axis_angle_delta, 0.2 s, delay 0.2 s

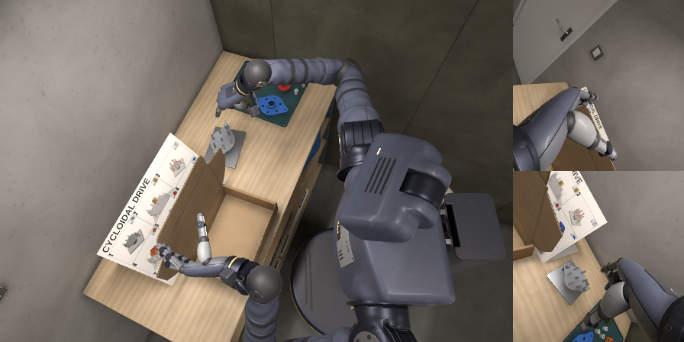R 428 -439 247, -3 -13 -99, 100 7 -4, 72, tips 15 -12 123, 15 105 124, 6 44 74, -10 40 66, -21 39 60. L 491 6 448, 54 -84 -5, -80 -53 27, 96, tips 15 12 123, 21 -106 124, 4 -106 125, -13 -107 122, -28 -104 102. Base. Camera 232 179 1198, 11 -39 -91, -99 -3 -11

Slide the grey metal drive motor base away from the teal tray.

right position: 0.6 0.4 -0.6; rotation: 0.67 -0.19 -0.72 11.0; gripper: 7.2; thumb: 0.0 0.0 0.0; index: 0.0 0.0 0.0; middle: 0.0 0.0 0.0; ring: 0.0 0.0 0.0; little: 0.0 0.0 0.0
left position: 0.0 0.0 0.0
base: 0.0 0.0 0.0
